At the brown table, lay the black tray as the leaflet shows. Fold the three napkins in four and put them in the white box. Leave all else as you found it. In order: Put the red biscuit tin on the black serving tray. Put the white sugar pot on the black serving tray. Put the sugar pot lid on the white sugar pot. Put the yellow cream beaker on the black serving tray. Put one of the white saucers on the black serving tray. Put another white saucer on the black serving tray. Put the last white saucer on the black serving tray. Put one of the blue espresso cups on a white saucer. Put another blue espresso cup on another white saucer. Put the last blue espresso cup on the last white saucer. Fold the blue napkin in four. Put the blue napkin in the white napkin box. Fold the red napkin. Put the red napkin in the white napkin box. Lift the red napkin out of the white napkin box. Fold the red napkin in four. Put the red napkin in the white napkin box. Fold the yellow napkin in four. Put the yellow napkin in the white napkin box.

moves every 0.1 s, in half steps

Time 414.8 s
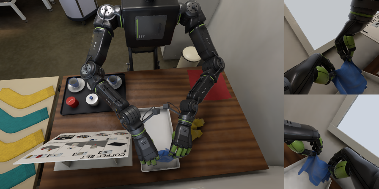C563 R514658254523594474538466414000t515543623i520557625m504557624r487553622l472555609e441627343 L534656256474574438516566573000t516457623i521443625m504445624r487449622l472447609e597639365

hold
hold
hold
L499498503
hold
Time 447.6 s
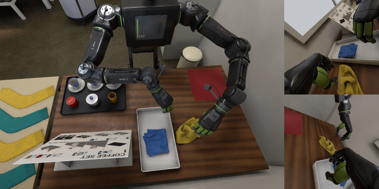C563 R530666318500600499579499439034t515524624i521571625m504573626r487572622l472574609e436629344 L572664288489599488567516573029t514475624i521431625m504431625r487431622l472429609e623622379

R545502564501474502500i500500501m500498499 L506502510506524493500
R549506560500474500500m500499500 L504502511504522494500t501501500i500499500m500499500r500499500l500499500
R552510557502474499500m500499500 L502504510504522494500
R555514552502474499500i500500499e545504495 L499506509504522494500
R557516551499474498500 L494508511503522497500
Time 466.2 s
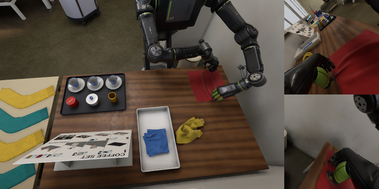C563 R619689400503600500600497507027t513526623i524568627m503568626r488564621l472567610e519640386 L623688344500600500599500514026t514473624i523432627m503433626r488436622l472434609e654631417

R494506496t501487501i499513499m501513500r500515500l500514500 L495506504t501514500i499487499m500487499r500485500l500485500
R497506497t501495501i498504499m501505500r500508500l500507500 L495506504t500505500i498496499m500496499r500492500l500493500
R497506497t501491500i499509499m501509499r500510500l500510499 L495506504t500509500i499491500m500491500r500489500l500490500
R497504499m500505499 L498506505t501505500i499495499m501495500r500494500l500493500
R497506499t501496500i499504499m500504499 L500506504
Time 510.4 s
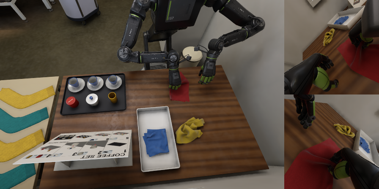C563 R558697368503599510526509404000t516544622i521559624m504558624r487555622l472557609e474654397 L599682373499600500514500599045t514483624i521423625m504423625r487422622l472420610e671630434

R499494498519496495500 L487498501t501503500i500498500m500497500r500497500l500498500
R499494498520496496500 L483498500499498498500m500498500r500498500
R497492497518496497500 L478500500t500503500i500497500m500497500r500497500l500497500
R497494499518496497500e498486490 L476502499500498500500t500502500
R497494499518496497500 L476500499500498500500t500503500i500496500m500497500r500497500l500496500
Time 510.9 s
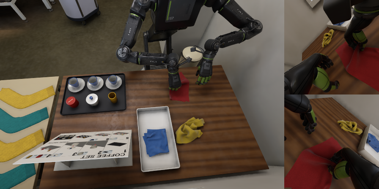C563 R557695367505595530530527409000t517544622i521559624m505558624r487555622l472557609e473651395 L594682372500600500512500599053t515487624i521419625m504419625r487419622l472416610e667632430

R497494499518496497500 L476500499500496500500
R499494498516496498500 L474500500t500504500i500496500m500497500r500496500l501497500
R500496500513498499500 L475500501500498500500
R500496500508500499500 L478500500500498500500t500503500i500498500m500497500r500497500l500498500
R498496501506500500500 L483500500500498500500
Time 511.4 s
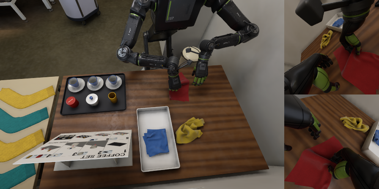C563 R557694367506591542532538413000t517544622i521559624m505558624r487555622l472557609e474650394 L588683371500600500510500600062t515492624i521415625m504415625r487414622l472412609e662634426

L487498501i500499500
L489498500m500499500
R501498502 L494498500l500499500
hold
hold
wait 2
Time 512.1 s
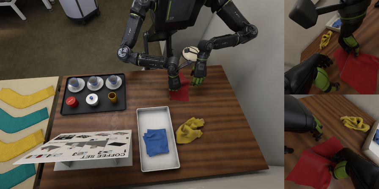C563 R557694367506590543532539414000t517544622i521559624m505558624r487555622l472557609e474650394 L586683371500600500509500600063t515492624i522414625m504414625r487414622l472411609e660635424

hold
R498498501 Ll501501500
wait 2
R499498503
hold
L496500501500498500500
L492500501t500499500i499501500r500501500l500501500
L485502500500498500500m500501500
L480506499i500501500m500501500r500502500l500502500
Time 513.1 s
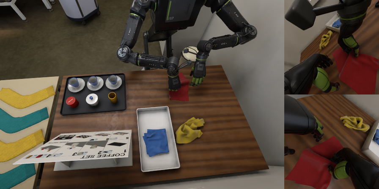C563 R557694367506590543532539414000t517544622i521559624m505558624r487555622l472557609e474650394 L585683371500600500508500600063t515492624i521415625m504414625r487414622l473412609e659636423

L474508500500496500500t500494500i500504500m500502500e477504481
L471508498499494498500t500497500i500502500m500503500r500502500l500502500
L473508496t500494500i500504500
L473510498500498500500t500501500i500501500m500502500
L478512498t500501500r500501500
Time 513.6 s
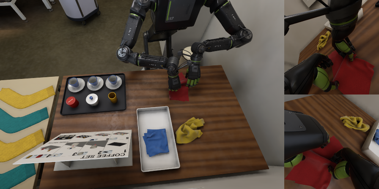C563 R557694367506590543532539414000t517544622i521559624m505558624r487555622l472557609e474650394 L577687370500600500505499600054t515487624i521419625m504417625r487416622l473415609e652638418

L483514500498498501500i500499500
L486514501
L490514502
L494514500
L496516501
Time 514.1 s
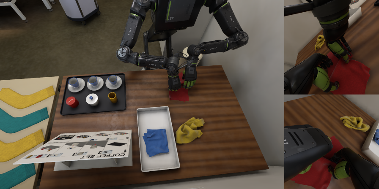C563 R557694367506590543532539414000t517544622i521559624m505558624r487555622l472557609e474650394 L573691369500600500504500600056t515489624i521418625m504418625r487417622l473415609e648641417

L499516503
L499514503
L501512502
L501510502
L501508502
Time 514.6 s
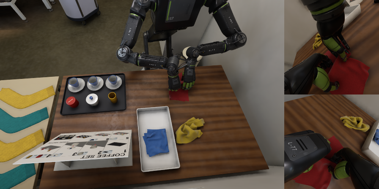C563 R557694367506590543532539414000t517544622i521559624m505558624r487555622l472557609e474650394 L573695370500600500504500600056t515489624i521418625m504418625r487417622l473415609e648643418

L501504502
L501502502
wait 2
Lt500495500i500505500m500505500r500505500l500504500
hold
Lt500495500i500505500m500505500r500505500l500504500
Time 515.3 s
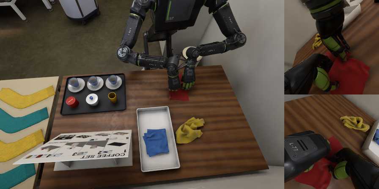C563 R557694367506590543532539414000t517544622i521559624m505558624r487555622l472557609e474650394 L573696369500600499504501600050t515486624i521422625m504421625r487421622l473419609e648644418

Lt500496500i500505500m500505500r500505500l500504500
Lt500496500m500505500r500505500l500504500
Lt500496500i500505500m500505500r500505500l500504500
Lt500495500i500504500m500504500r500506500l500504500
Li500504500m500504500r500506500l500504500
